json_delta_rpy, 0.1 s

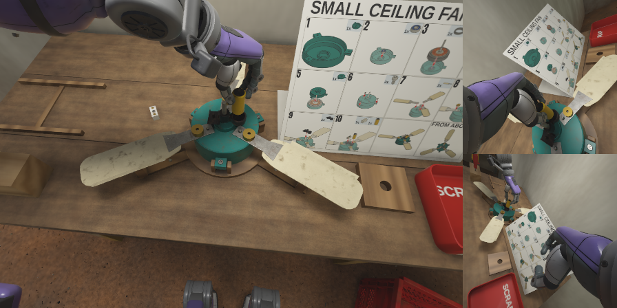R 364 -416 323, 0 -1 -100, 74 67 0, 16, tips 17 25 106, 17 69 108, 6 44 74, -10 40 66. L 449 21 165, 0 0 -100, -71 70 0, 17, tips 14 -30 124, 24 -63 125, 6 -63 125, -10 -43 56. Base. Head 6 61. Camera 159 6 468, 48 5 -88, 10 -100 0

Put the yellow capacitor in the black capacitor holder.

{"right": {"grip": 0.17}, "left": {"position": {"x": 0.0, "y": -1.2, "z": -6.2}, "rotation": {"roll": -0.5, "pitch": -0.1, "yaw": -0.6}, "grip": 0.02}}
